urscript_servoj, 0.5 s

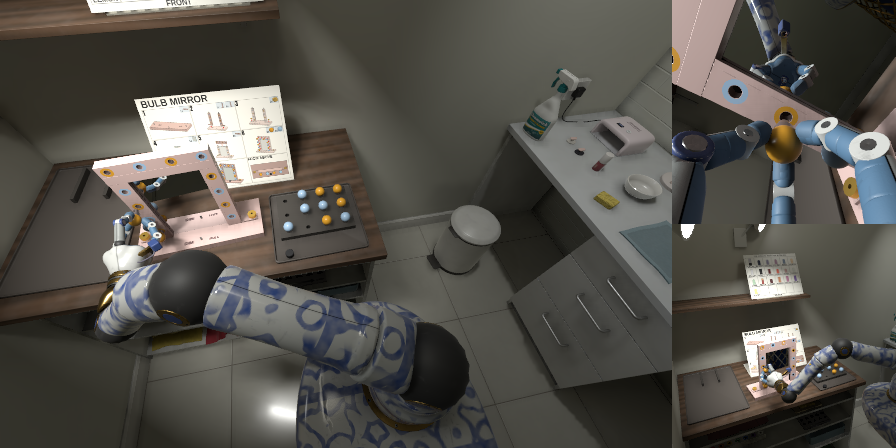R joints -65 68 9 72 -115 79 -39, 497 553 175, 100 9 0, 0 1 -100, 23, tips 0 -19 146, 17 9 146, -17 10 146. Torso joints 582. Base. Head -10 55. Camera 11 139 755, 56 -10 -82, -17 -99 0
servoj([-1.1419, 1.1828, 0.1536, 1.2590, -2.0127, 1.3818, -0.6805])
rq_move(214)
set_thumb([0.000, -0.019, 0.146])
set_index([0.017, 0.009, 0.146])
set_middle([-0.017, 0.010, 0.146])
set_torso([0.582])
set_base([0.000, 0.000, 0.0000])
set_head([-0.1707, 0.9639])

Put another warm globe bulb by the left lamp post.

servoj([-1.1364, 1.1826, 0.1505, 1.2651, -2.0173, 1.3767, -0.6746])
rq_move(240)
set_thumb([0.000, -0.010, 0.142])
set_index([0.005, 0.003, 0.141])
set_middle([-0.005, 0.002, 0.140])
set_head([-0.1693, 0.9641])
